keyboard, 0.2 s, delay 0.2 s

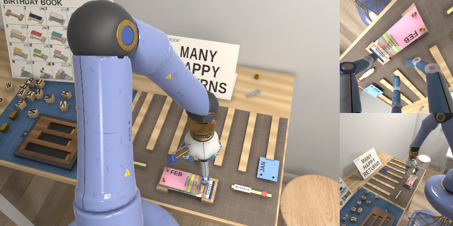R 31 822 469, 0 100 1, -7 -1 100, 63, tips 0 -55 146, 27 16 147, -27 16 147. Base. Camera 896, -6 78 62, 100 7 0

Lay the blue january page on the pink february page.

> d30 w3 q15
